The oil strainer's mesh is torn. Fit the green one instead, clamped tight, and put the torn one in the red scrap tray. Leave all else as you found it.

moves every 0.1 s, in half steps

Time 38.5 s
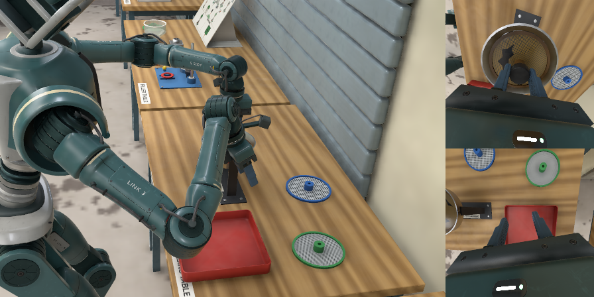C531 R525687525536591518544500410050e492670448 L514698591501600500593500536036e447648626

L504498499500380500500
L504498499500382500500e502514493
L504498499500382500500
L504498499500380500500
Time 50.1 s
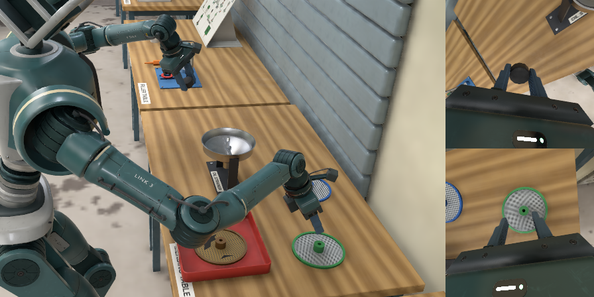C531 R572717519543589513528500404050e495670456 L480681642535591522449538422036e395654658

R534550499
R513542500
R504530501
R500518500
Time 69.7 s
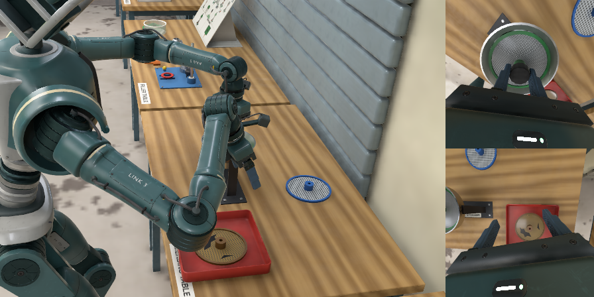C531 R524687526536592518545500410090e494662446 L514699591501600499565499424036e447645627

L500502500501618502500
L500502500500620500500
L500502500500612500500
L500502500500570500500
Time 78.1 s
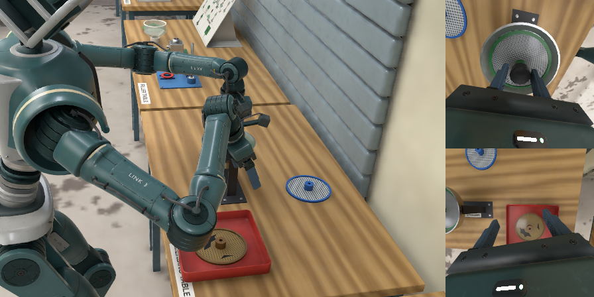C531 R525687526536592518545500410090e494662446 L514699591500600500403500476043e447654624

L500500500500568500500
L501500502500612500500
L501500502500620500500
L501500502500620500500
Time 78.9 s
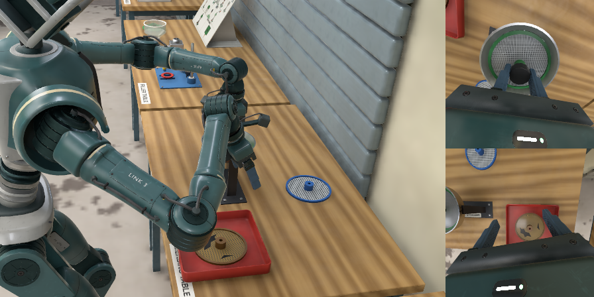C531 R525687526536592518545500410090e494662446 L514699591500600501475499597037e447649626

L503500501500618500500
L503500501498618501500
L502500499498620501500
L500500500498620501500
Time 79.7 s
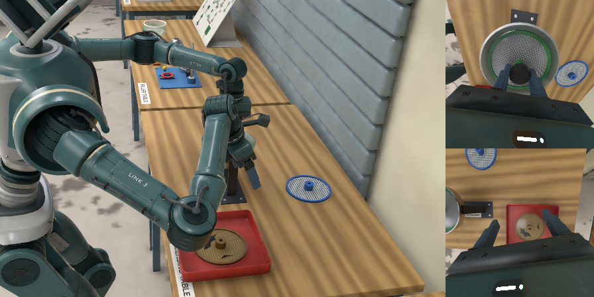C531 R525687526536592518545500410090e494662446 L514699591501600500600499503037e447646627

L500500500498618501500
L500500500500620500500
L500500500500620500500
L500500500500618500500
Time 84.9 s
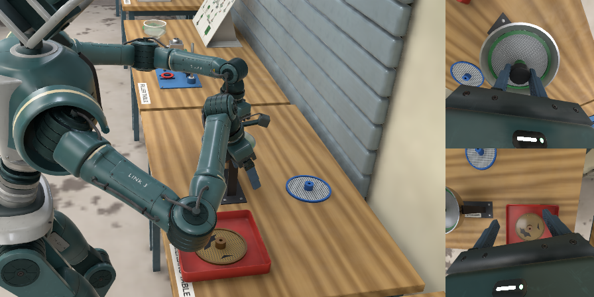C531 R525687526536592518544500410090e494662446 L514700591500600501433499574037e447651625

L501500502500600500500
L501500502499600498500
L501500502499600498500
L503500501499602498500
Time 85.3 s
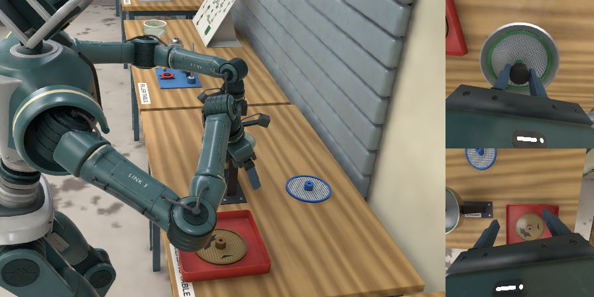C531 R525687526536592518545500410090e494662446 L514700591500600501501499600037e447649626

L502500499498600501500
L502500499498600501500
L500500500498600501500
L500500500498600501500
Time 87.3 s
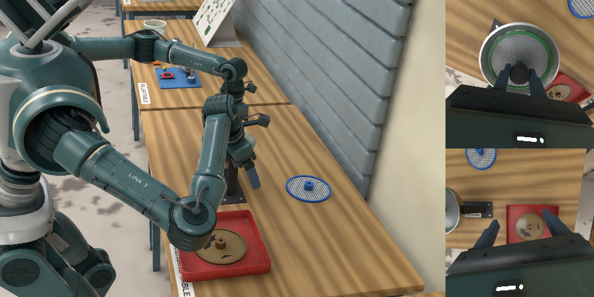C531 R525687526536592518545500410090e494662446 L514700591500600499553499415037e447645627

hold
hold
hold
hold
L500500500500496500515
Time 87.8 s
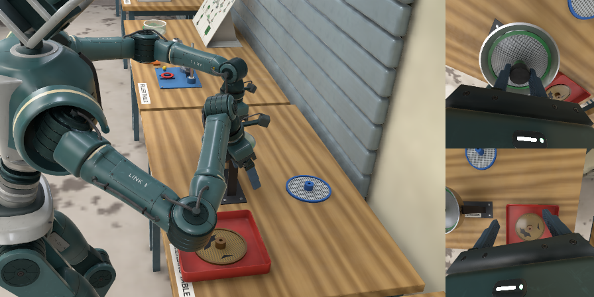C531 R525687526536592518545500410090e494662446 L514700591500600499556499417037e447645627

hold
L500500500500498500500
hold
hold
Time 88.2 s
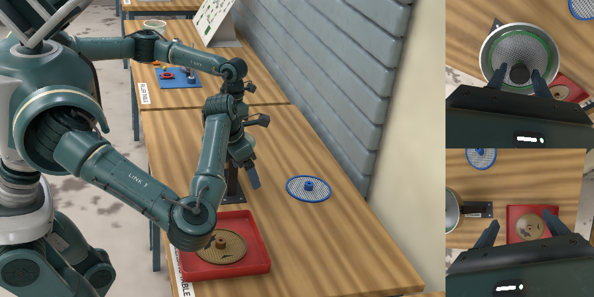C531 R525687526536592518545500410090e494662446 L514700591500600499556499417052e447645627

L500484500
L498458501
L489440517501492496500
L471438539502480489538
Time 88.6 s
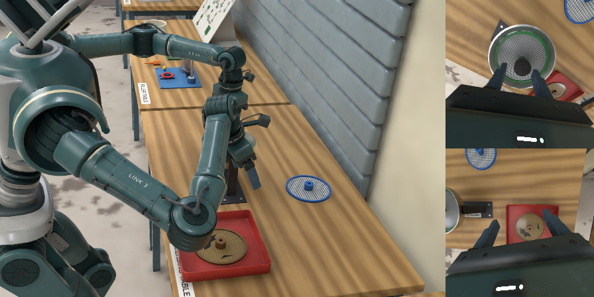C531 R525687526536592518545500410090e494662446 L512690593503600500560498420052e446641629

L461450558504472482500
L456468564504468480500
L456482564504468480500
L454486564504468480500
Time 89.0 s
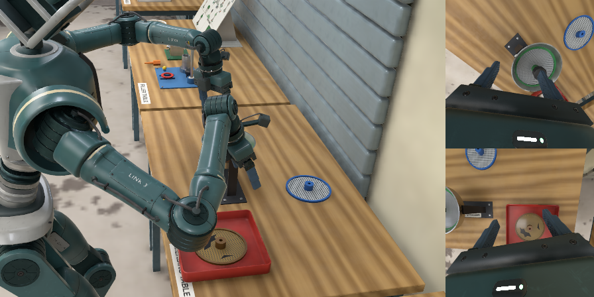C531 R525687526536592518545500410090e494662446 L502684607518598505576489436085e432638644

L454486564502468480500
L455488566502468480500
L455488566501468478500
L456486562501470478500
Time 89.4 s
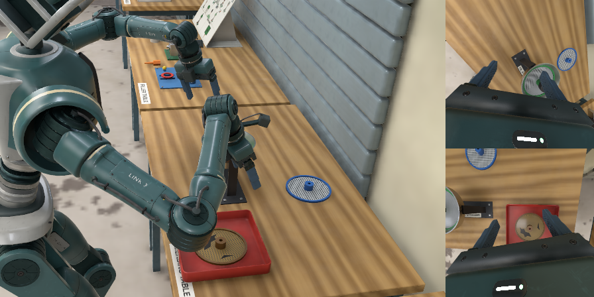C531 R525687526536592518545500410090e494662446 L493681621532594512587476456090e415639654

L462488551501476483500
L475492538501482489500
L486496522500490494500
L494498508
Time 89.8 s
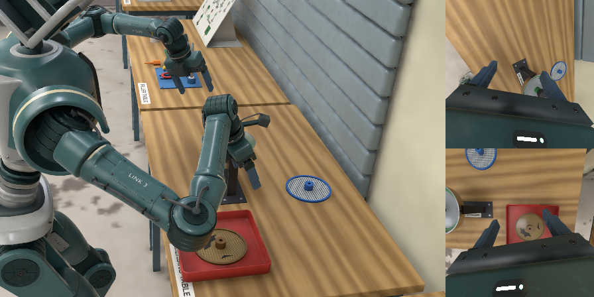C531 R525687526536592518545500410090e494662446 L488679628538591516589469466090e403639658

hold
hold
hold
hold
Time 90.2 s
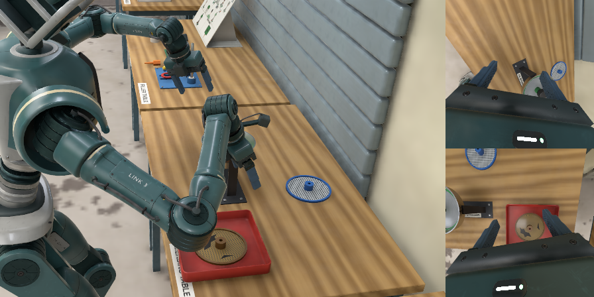C531 R525687526536592518544500410090e494662446 L488679628538591516589469466090e403639658

hold
hold
hold
hold
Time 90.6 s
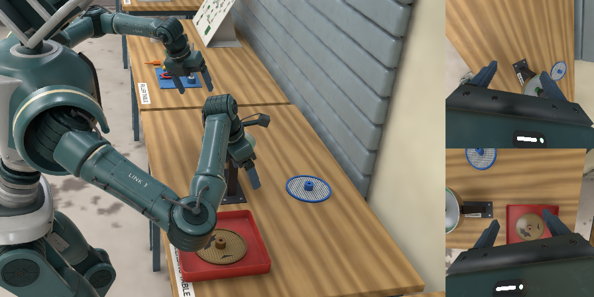C531 R525687526536592518545500410090e494662446 L488679628538591516589470466090e403639658

done
